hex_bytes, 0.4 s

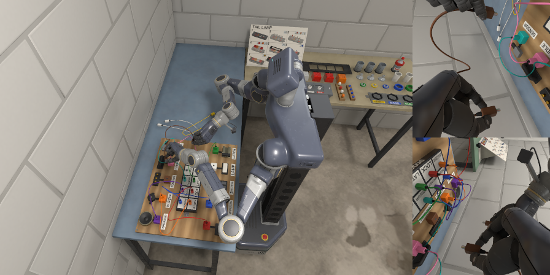R -62 1052 797, -80 58 11, -20 -8 -98, 3, tips 16 34 124, 16 57 126, 7 45 63, -10 43 56, -22 42 51. L -186 1042 685, -74 67 -5, 8 1 -100, 3, tips 15 -34 124, 16 -58 125, 7 -45 63, -10 -42 56, -22 -42 51. Base. Camera 1289, 0 79 61, 100 0 0

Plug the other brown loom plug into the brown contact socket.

8007E47E97FF800801FE98008008008008008008008008008008008008008008008057EB7E38007FF800FFF8008008008008008008008008008008008008008008008EF93F757
